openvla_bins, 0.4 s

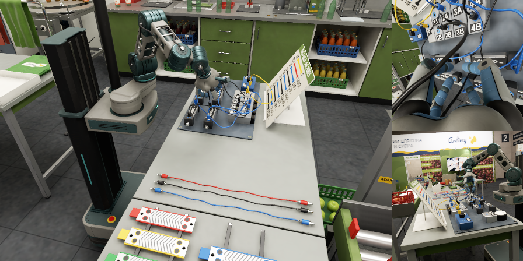R 73 -179 1265, 25 35 90, -88 47 6, 34, tips 0 -26 158, 27 0 158, 0 27 157, -27 0 157. Base. Camera 1584, -1 -81 -59

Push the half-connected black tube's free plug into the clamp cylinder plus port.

129 125 130 117 125 132 52 128 129 128 128 128 128 128 128 128 129 128 128 128 128 128
